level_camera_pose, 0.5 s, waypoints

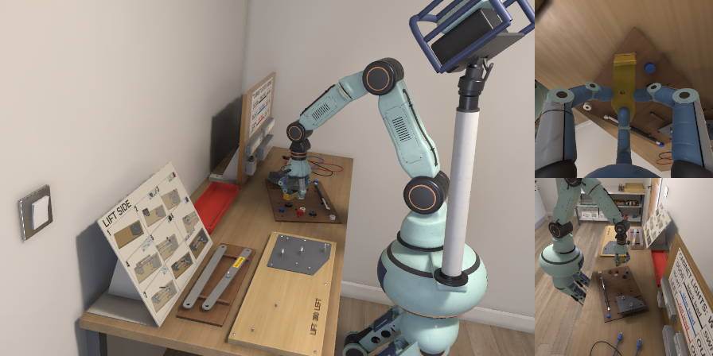R 172 694 1562, 7 100 4, -27 -2 96, 27, tips 0 -24 133, 19 12 133, -15 9 130. Base. Camera 784, 3 38 93, 100 -9 0
R543673640507600504473498596027t500500500i500500500m500500500 B500500500

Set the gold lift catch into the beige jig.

R543673609501600505425497566011t500503498i497494497
